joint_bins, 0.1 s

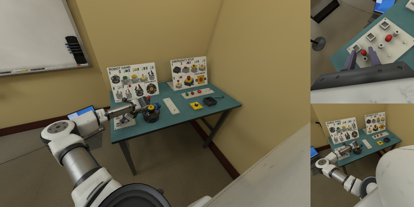R joints -32 91 101 108 -54 -108 53, 775 -43 908, 40 57 -72, 81 -59 -1, 37. Torso joints 655. Base. Head -26 41. Camera 246 -37 1455, 68 -33 -65, -44 -90 0

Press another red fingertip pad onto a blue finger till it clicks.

128 127 128 126 127 127 127 85 128 128 128 128 128 128
